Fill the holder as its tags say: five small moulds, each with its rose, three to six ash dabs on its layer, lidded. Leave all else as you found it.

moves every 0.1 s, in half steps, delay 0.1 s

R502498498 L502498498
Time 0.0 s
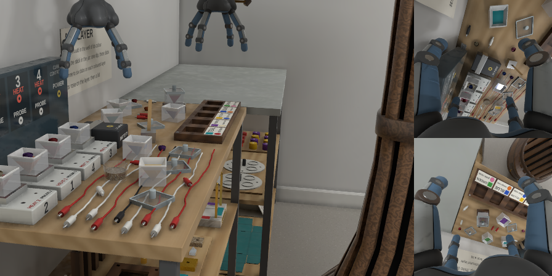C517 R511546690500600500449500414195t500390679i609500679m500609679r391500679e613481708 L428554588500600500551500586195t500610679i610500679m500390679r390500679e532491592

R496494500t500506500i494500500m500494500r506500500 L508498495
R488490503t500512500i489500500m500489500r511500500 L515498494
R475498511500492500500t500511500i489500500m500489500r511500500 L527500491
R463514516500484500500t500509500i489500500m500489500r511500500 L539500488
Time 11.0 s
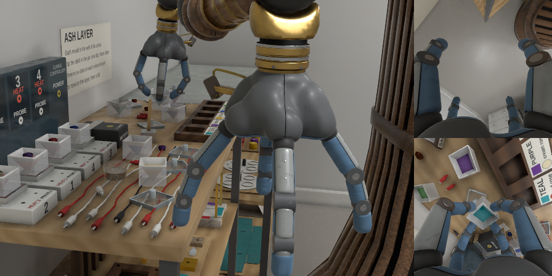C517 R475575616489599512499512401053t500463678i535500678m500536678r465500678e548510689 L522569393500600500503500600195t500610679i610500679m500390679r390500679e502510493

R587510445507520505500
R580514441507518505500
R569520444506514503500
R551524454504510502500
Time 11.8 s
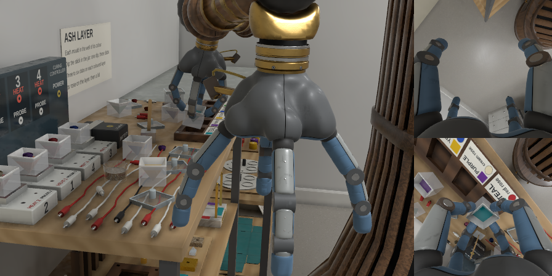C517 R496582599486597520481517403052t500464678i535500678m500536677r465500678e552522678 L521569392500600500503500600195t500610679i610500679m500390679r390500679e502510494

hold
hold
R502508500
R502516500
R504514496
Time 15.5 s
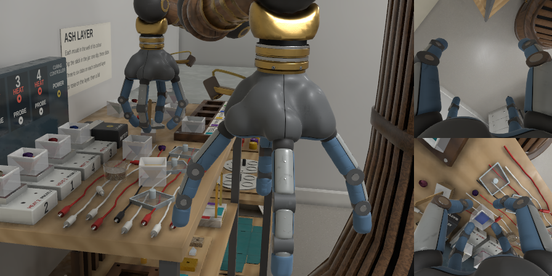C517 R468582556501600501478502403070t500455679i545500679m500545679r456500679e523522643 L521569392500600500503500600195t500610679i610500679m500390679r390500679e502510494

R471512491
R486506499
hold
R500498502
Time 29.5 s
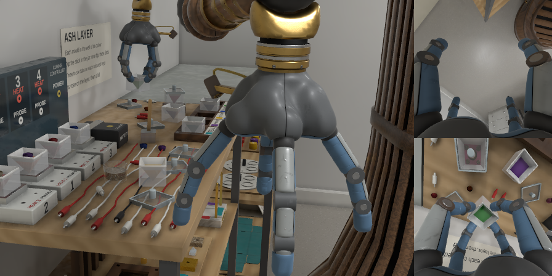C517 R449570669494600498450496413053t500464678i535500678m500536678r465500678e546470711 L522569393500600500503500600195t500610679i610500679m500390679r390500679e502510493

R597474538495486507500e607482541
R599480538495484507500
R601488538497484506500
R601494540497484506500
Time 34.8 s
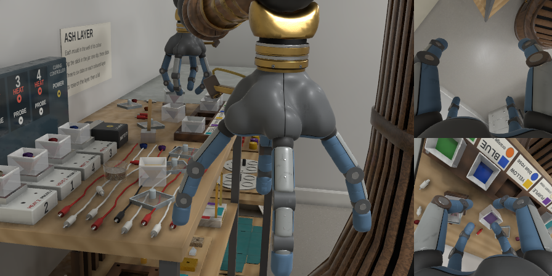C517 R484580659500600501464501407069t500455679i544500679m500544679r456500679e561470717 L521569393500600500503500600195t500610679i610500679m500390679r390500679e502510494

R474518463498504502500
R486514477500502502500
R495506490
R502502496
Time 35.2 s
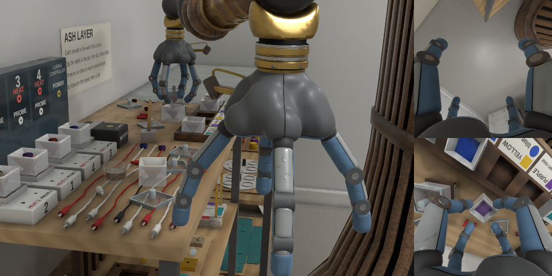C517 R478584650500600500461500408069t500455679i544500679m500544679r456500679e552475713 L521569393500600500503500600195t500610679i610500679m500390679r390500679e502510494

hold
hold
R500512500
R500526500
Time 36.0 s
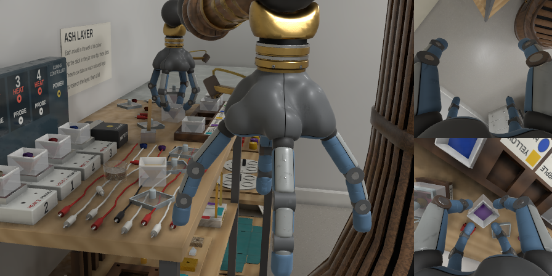C517 R477590650500600500461500408069t500456679i544500679m500544679r456500679e552479711 L521569393500600500503500600195t500610679i610500679m500390679r390500679e502510494

R502500500t500503499i495500498m500495498r505500498
Rt500506498i490500497m500491497r509500497
Rm500491497
R502498500m500493498
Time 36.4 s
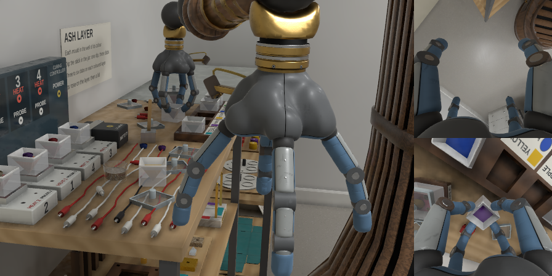C517 R477591650500600500461500408055t500462678i537500678m500537678r463500678e552479711 L522569393500600500503500600195t500610679i610500679m500390679r390500679e502510494

R502496500i493500497
R504482498
R506466495
R515452486496496504500i494500498
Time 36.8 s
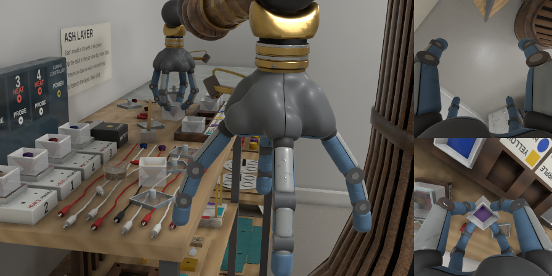C517 R478589650500600500461500408053t500463678i536500678m500536678r464500678e552479711 L521569393500600500503500600195t500610679i610500679m500390679r390500679e502510494

R527444473495490509500
R544452459493486513500
R556466444492484515500e542494518
R565484435490484517500
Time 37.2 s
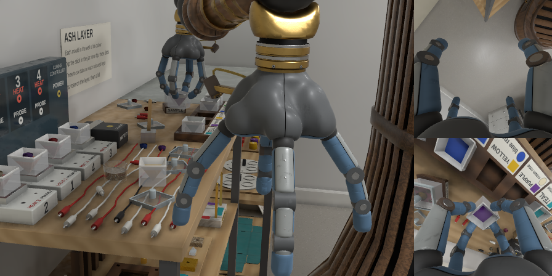C517 R484579642492600496469493405053t500464678i536500678m500536678r464500678e558475715 L522569393500600500503500600195t500610679i610500679m500390679r390500679e502510494

R565500433490482517500
R558510442491486513500
R547516453495490509500
R531520469496494504500
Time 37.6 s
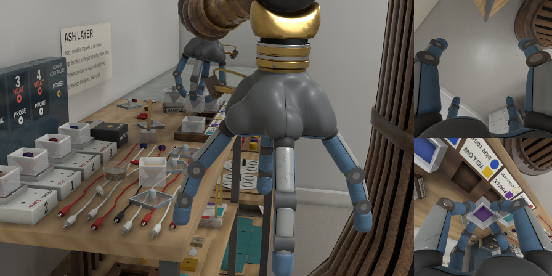C517 R497579629482598488481485403053t500464678i536500678m500536678r464500678e569479717 L522569393500600500503500600195t500610679i610500679m500390679r390500679e502510494

R518518482496496502500
R508510495
R504502500
hold
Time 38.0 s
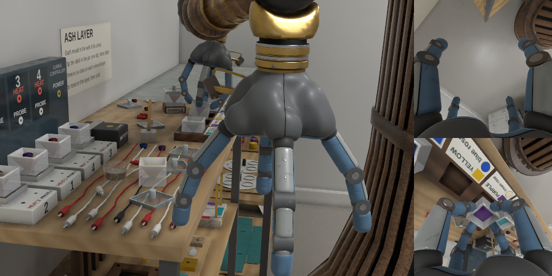C517 R500582625480597486484483403052t500464678i536500678m500536678r465500678e572482716 L521569393500600500503500600195t500610679i610500679m500390679r390500679e502510494

hold
R502510498
R502520500i494499498m501494498
R506516501
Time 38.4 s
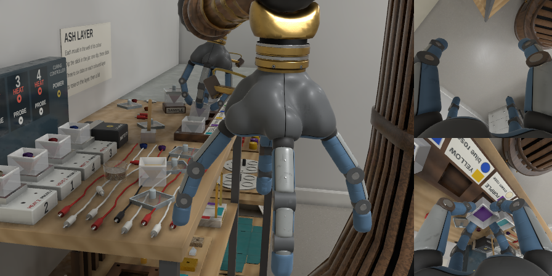C517 R500584625480597486484482403052t500464678i535500678m500535678r465500678e573483716 L522569393500600500503500600195t500610679i610500679m500390679r390500679e502510494

R509508505502500500500t500504498m501495498
R509506505
R504508502
R500508498505500491500
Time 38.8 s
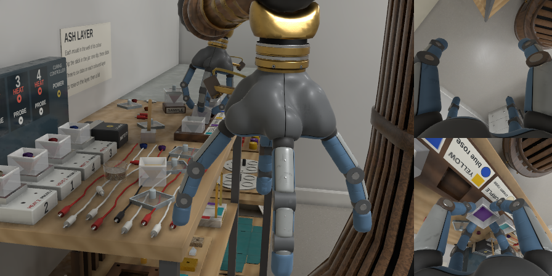C517 R501586626480597486484483403051t500465678i535499678m500535677r465500678e573484715 L522569393500600500503500600195t500610679i610500679m500390679r390500679e502510494

R495506494512500483500
R491508491516500480500
R489510491516500480500r504500499
R491508491512500483500m500496499
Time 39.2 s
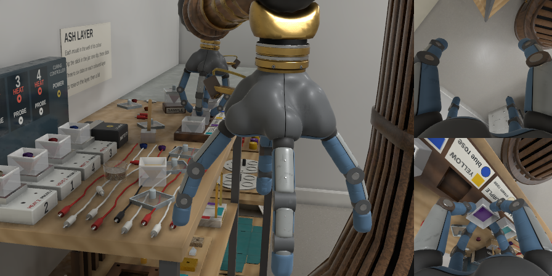C517 R500589625492600495483493402050t500465678i535499678m500535677r465500677e562485712 L521569393500600500503500600195t500610679i610500679m500390679r390500679e502510494

R493506493509500487500t500502499i496500498m500497499r503500499
Rt500501500i499500500m500499500r501500500
Rt500499500i501500500m500501500r499500500
R502496500t500499500i501500500
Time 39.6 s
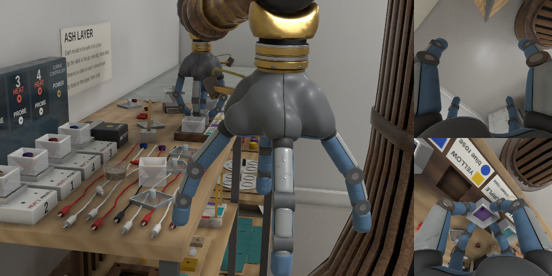C517 R499590624500600500482500402052t500464678i535499678m500535678r465500678e551485708 L521569393500600500503500600195t500610679i610500679m500390679r390500679e502510494

Rt500498500i502500500m500502500r498500500
Rt500498500i502500500m500502500r498500500
Ri502500500
hold
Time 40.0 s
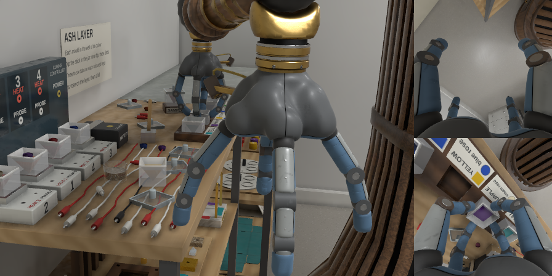C517 R499590624500600500482500402056t500462678i538499678m500537678r463500678e551485708 L522569393500600500503500600195t500610679i610500679m500390679r390500679e502510494

R502496500t500499500i502500500m500501500r498500500
R502480500t500496500i504500500m500504500r495500500
R501464494r496500500
R497462470t500497501m500504501r497500501
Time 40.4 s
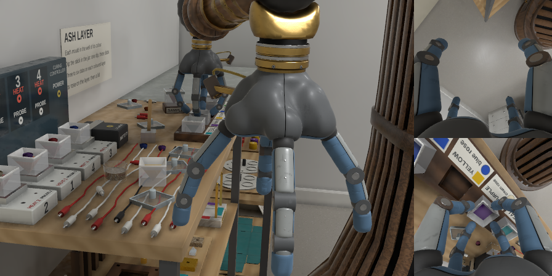C517 R499587624500600500482500402061t500459678i540499678m500540678r460500678e551484708 L522569393500600500503500600195t500610679i610500679m500390679r390500679e502510494

R490466445500498500500i502500501r498500501
R483474417502496500500
R481482399502494500500
R480490391500494500500
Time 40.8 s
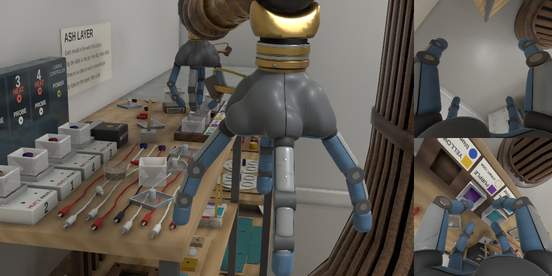C517 R496580610500600500484500401066t500457679i543499679m500542679r457500679e542485703 L522569393500600500503500600195t500610679i610500679m500390679r390500679e502510494

R481492393498494500500
R481494393498494500500
R481496393500492502500e426520413
R479500394500492502500e428516409
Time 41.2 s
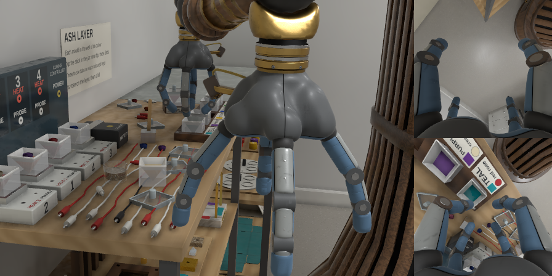C517 R491579586501600500489500401066t500457679i543499679m500542679r457500679e525493686 L521569393500600500503500600195t500610679i610500679m500390679r390500679e502510494

R479500396498492500500
R481502395498492500500
R479502396498492502500
R481502395498492502500e453506400
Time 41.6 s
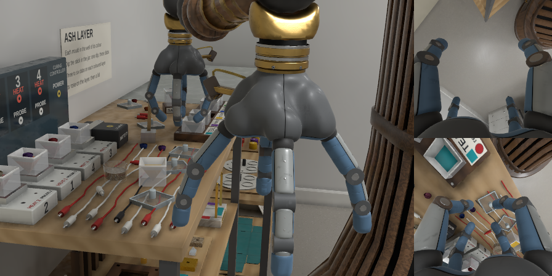C517 R486579562501600501495501400066t500457679i543499679m500542679r457500679e510496665 L521569392500600500503500600195t500610679i610500679m500390679r390500679e502510494

R479504396498492502500e457500400
R479506396498492502500e463500397
R479506396498492502500e469500397
R479506396498492502500e475498396
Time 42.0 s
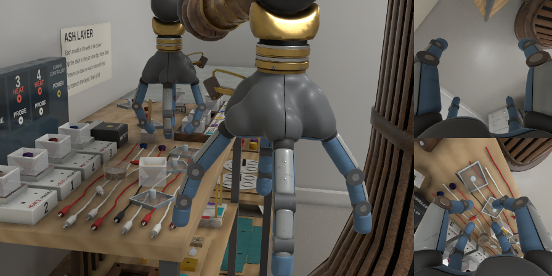C517 R481581538501600501502501400066t500457679i543499679m500542679r457500679e500497642 L522569392500600500503500600195t500610679i610500679m500390679r390500679e502510494

R479508400498494502500e481496397
R480508410498496502500e488494407
R484508423496496502500e494494420
R488510445
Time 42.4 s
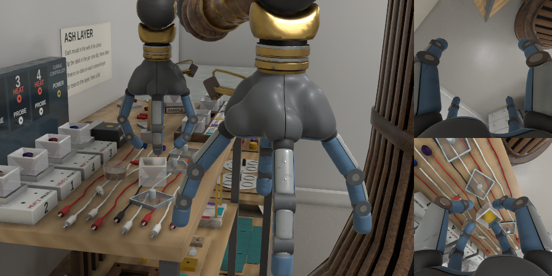C517 R476583516501600501506501400066t500457679i543499679m500543679r457500679e496496619 L521569392500600500503500600195t500610679i610500679m500390679r390500679e502510494

R491508469498498502500
R495504488
hold
hold
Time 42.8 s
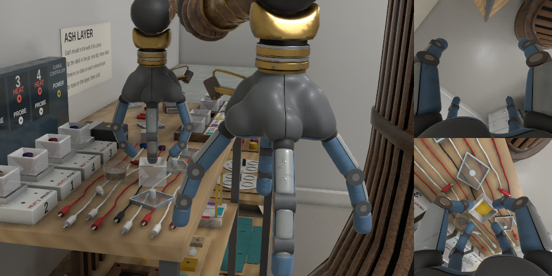C517 R474585509500600501507501400066t500457679i543499679m500543679r457500679e496496610 L522569392500600500503500600195t500610679i610500679m500390679r390500679e502510494

hold
hold
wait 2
R502498504
hold
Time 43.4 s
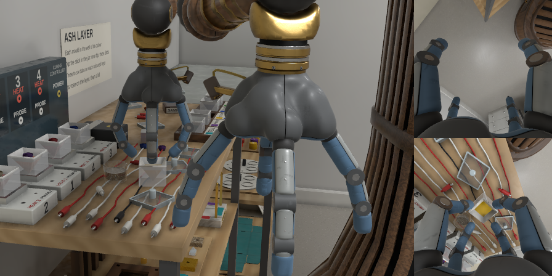C517 R474585510500600500507500400066t500457679i543499679m500543679r457500679e496496610 L522569392500600500503500600195t500610679i610500679m500390679r390500679e502510494

hold
hold
R502512500
R502526500
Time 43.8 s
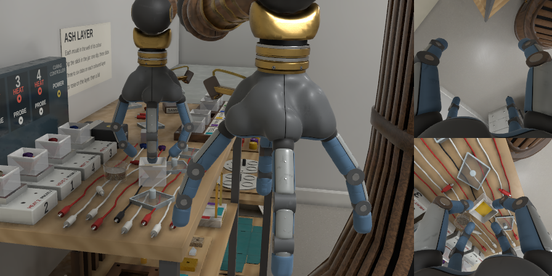C517 R474585510500600500507500400066t500457679i543499679m500543679r457500679e496496610 L522569392500600500503500600195t500610679i610500679m500390679r390500679e502510494

R502528500
R502522502t500503500i497501500m500498500r503500500
R502514502t500505500i491501500m500492500r508500500
Rt500505500i495500500m500494500r505500500
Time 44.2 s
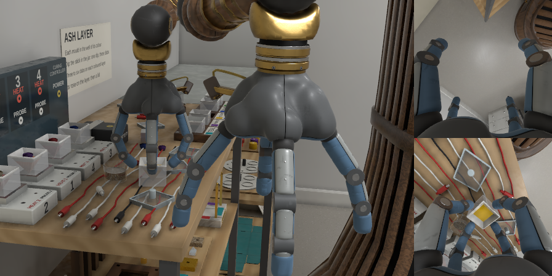C517 R474591509500600501507501400063t500459679i542500679m500542679r458500679e497498609 L521569392500600500503500600195t500610679i610500679m500390679r390500679e502510494

R502500502t500505500i494500500m500495500r505500500
Rt500502500i499500500m500499500r501500500
Rt500503499i494500498m500495498r505500498
Rt500505497i490500496m500490496r510500496
R502496504t500506497i489500496
R503482508i490500496
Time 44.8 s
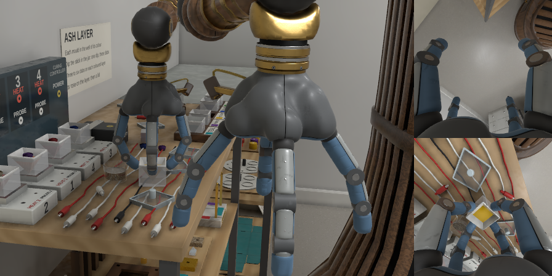C517 R474592509500600500507500400054t500463679i536500679m500536678r464500678e498499608 L521569392500600500503500600195t500610679i610500679m500390679r390500679e502510494

R506466517
R511456543500502502500i492500497e489486545
R517454569502504502500e491486569
R519460588502504502500e499492583
